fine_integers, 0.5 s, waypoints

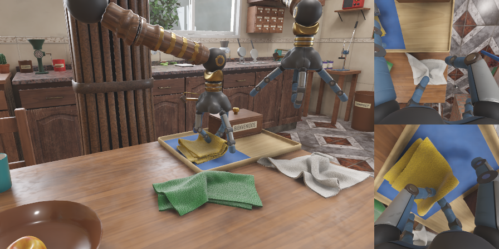R 432 211 49, 0 1 -100, -1 100 1, 8, tips 0 -16 175, 115 0 177, 0 12 174, -115 0 177. L 585 450 196, 0 -1 -100, -71 71 -1, 65, tips 0 42 179, 146 0 157, 0 -43 179, -146 0 158. Base. Camera 1167 -307 389, -83 47 -30, 49 87 0
43174,21102,4917,-88,31404,104,810,0,-1579,17531,11524,11,17690,36,1191,17410,-11527,-12,17689,58540,45034,19567,12007,-29018,116,6545,0,4248,17880,14593,5,15724,30,-4257,17866,-14565,-7,15781,0,0,0

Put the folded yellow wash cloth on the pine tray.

43221,21557,4779,-85,31395,177,0,0,-1044,17240,11603,10,17716,26,331,16906,-11606,-12,17716,58551,45038,19566,12007,-29018,118,6574,0,4288,17879,14600,5,15716,30,-4269,17861,-14558,-8,15807,5,-4,0
